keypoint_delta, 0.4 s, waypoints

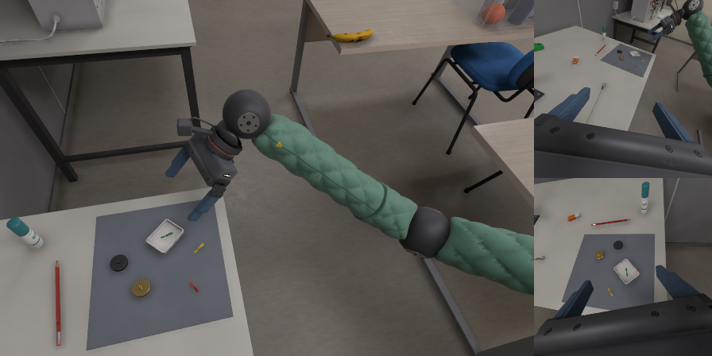R -136 557 375, -60 72 -36, -51 0 86, 110. L 36 497 -148, -47 47 75, 86 4 51, 110. Camera 696, 5 80 60, 100 -6 0

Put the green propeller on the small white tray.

done
